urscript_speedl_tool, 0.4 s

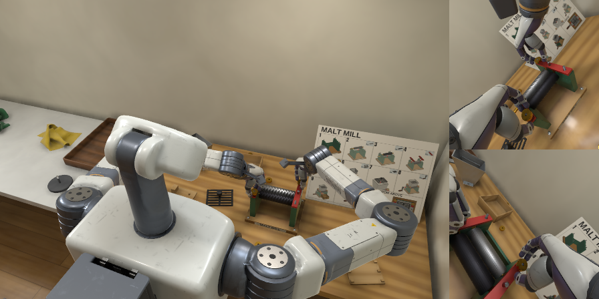R 252 907 916, 1 100 -1, -2 1 100, 31, tips 15 24 125, 24 69 125, 6 69 125, -10 40 65, -22 39 59. L 76 904 874, 1 100 0, -63 1 -77, 29, tips 15 -25 124, 23 -69 125, 6 -69 125, -10 -40 66, -21 -39 59. Base. Camera 1780, -2 63 78, 100 3 0

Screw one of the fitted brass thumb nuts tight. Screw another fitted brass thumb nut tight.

speedl(in_tool([-0.001, 0.000, 0.000, 0.00, -0.01, -1.38]), a=5) # right
rq_move(173) # right
set_thumb([0.000, 0.000, 0.000]) # right
set_index([0.000, 0.000, 0.000]) # right
set_middle([0.000, 0.000, 0.000]) # right
set_ring([0.000, 0.000, 0.002]) # right
set_little([0.000, 0.000, 0.000]) # right
speedl(in_tool([0.001, -0.001, 0.000, 0.00, 0.00, -1.37]), a=5) # left
rq_move(177) # left
set_thumb([0.000, 0.000, 0.000]) # left
set_index([0.000, 0.000, 0.000]) # left
set_middle([0.000, 0.000, 0.000]) # left
set_ring([0.000, 0.000, 0.000]) # left
set_little([0.000, 0.000, 0.000]) # left
set_base([0.000, 0.000, 0.000])
